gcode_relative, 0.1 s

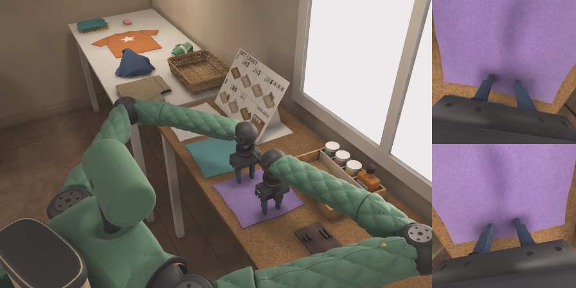R 606 -111 17, 0 0 -100, 92 -40 0, 45. L 682 61 17, 0 0 -100, -92 40 0, 45. Base. Camera -282 -662 1057, 60 54 -59, 65 -76 -4

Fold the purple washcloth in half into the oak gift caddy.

T1 G91 G1 X-0.2 Y0.0 Z-1.3
T2 G91 G1 X-0.2 Y0.0 Z-1.4
